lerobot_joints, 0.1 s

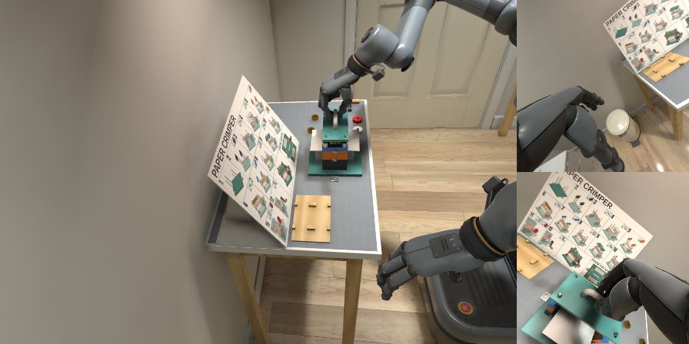R joints 90 69 -86 121 61 -66 82, 598 -107 967, 0 4 -100, 100 -2 0, 7, tips 17 34 123, 24 58 124, 6 58 125, -14 43 56. L joints -25 88 38 105 -92 67 -172, 479 427 998, 0 0 -100, -100 -1 0, 96, tips 17 13 122, 29 -106 123, 6 -107 125, -18 -107 121. Torso joints 567. Base. Camera 643 778 1609, 17 -70 -69, -99 -10 -14
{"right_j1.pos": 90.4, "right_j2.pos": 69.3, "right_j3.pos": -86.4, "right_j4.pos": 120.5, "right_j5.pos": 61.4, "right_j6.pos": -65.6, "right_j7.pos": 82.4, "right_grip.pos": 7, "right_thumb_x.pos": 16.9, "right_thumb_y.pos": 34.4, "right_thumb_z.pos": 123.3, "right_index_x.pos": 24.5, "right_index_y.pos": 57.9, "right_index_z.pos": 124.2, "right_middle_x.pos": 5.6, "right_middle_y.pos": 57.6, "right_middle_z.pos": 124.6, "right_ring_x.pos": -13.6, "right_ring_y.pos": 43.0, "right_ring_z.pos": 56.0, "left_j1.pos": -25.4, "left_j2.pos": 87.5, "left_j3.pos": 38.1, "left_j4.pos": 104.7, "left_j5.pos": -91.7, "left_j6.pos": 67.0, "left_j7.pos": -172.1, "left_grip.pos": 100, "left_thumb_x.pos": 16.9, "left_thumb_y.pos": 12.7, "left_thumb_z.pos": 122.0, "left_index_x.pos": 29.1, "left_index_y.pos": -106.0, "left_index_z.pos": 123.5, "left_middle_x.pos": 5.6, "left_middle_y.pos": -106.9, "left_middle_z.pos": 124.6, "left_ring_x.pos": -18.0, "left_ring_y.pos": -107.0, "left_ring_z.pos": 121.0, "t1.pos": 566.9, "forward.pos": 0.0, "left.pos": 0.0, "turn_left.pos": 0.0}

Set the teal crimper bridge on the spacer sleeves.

{"right_j1.pos": 90.0, "right_j2.pos": 69.2, "right_j3.pos": -86.6, "right_j4.pos": 120.6, "right_j5.pos": 60.8, "right_j6.pos": -65.5, "right_j7.pos": 82.8, "right_grip.pos": 0, "right_thumb_x.pos": 18.9, "right_thumb_y.pos": 49.1, "right_thumb_z.pos": 118.6, "right_index_x.pos": 23.5, "right_index_y.pos": 50.4, "right_index_z.pos": 121.6, "right_middle_x.pos": 5.6, "right_middle_y.pos": 50.4, "right_middle_z.pos": 121.3, "right_ring_x.pos": -13.4, "right_ring_y.pos": 43.1, "right_ring_z.pos": 56.1, "left_j1.pos": -25.4, "left_j2.pos": 87.5, "left_j3.pos": 38.1, "left_j4.pos": 104.8, "left_j5.pos": -91.7, "left_j6.pos": 67.0, "left_j7.pos": -172.1, "left_grip.pos": 100, "left_thumb_x.pos": 16.8, "left_thumb_y.pos": 12.7, "left_thumb_z.pos": 122.0, "left_index_x.pos": 29.1, "left_index_y.pos": -106.0, "left_index_z.pos": 123.5, "left_middle_x.pos": 5.6, "left_middle_y.pos": -106.9, "left_middle_z.pos": 124.6, "left_ring_x.pos": -18.0, "left_ring_y.pos": -107.0, "left_ring_z.pos": 121.0, "t1.pos": 566.9, "forward.pos": -0.1, "left.pos": 0.0, "turn_left.pos": 0.0}
